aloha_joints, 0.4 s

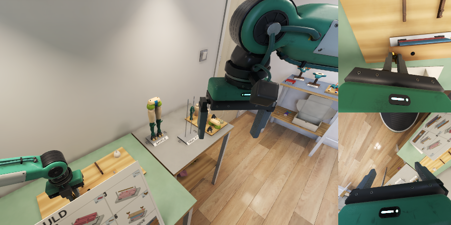R joints 122 42 -86 122 -57 98 -97, 400 -139 1246, 0 0 -100, 0 100 0, 110. L joints 90 66 -120 112 78 -62 -104, 479 374 835, -1 -1 -100, 45 -89 0, 14. Torso joints 671. Base. Camera 143 -1 1479, 82 -2 -57, -3 -100 0
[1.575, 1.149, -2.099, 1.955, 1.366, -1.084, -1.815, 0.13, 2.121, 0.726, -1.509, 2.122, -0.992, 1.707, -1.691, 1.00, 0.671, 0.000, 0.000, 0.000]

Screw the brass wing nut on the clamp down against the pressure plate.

[1.587, 1.148, -2.115, 1.955, 1.368, -1.077, -1.946, 0.42, 2.121, 0.726, -1.508, 2.122, -0.992, 1.707, -1.692, 1.00, 0.671, 0.000, 0.000, 0.000]
